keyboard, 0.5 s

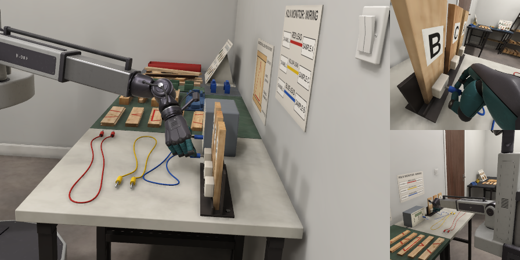R 28 425 1174, 48 88 0, -1 0 -100, 0, tips 16 37 104, 19 58 103, 7 33 70, -8 29 64, -17 31 57. Base. Camera 467, 2 28 96, 100 -6 0

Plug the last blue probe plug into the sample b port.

> d11
